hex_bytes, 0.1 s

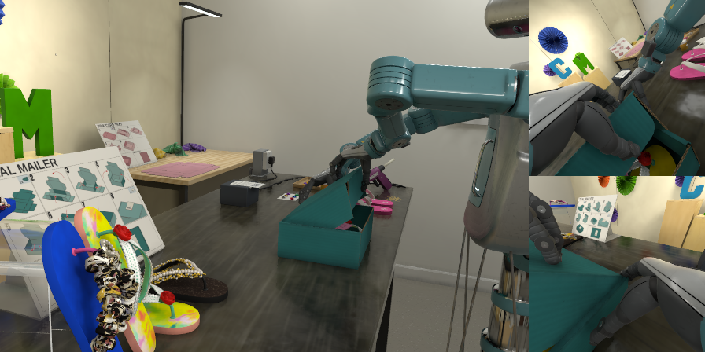R 195 352 1425, -1 74 -67, -100 0 2, 96, tips 16 -12 123, 20 110 123, 4 106 125. L 260 261 1342, -7 96 28, 74 24 -63, 75, tips 17 0 124, 21 -90 126, 4 -90 125. Base. Camera 1337, 1 19 98, 100 -4 0

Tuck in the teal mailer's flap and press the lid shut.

8008008008008008000008008008008037EC80380080080080F86785E8A580482B6298057E28047FF815804800800800800800800
